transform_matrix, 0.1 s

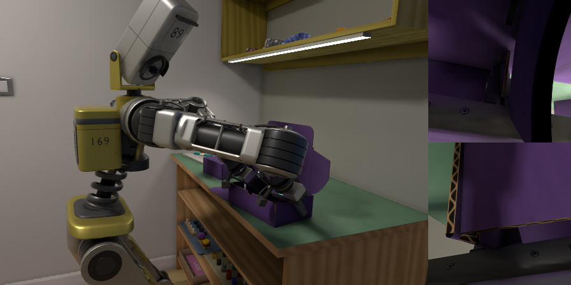R 494 -237 34, 63 4 -78, -11 99 -4, 13. L 496 8 22, 65 2 -76, -3 100 0, 2. Base. Camera -158 -912 400, 45 88 -17, 89 -45 2
right matrix: -0.772 -0.108 0.627 0.494 -0.110 0.993 0.036 -0.237 -0.626 -0.041 -0.778 0.034; gripper: 0.013
left matrix: -0.758 -0.034 0.652 0.496 -0.026 0.999 0.022 0.008 -0.652 0.000 -0.758 0.022; gripper: 0.002
base: 0.000 0.000 0.000

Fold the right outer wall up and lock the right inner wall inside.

right matrix: -0.759 -0.099 0.644 0.496 -0.096 0.995 0.040 -0.238 -0.644 -0.031 -0.764 0.034
left matrix: -0.737 -0.039 0.675 0.497 -0.026 0.999 0.029 0.010 -0.676 0.004 -0.737 0.012; gripper: 0.000
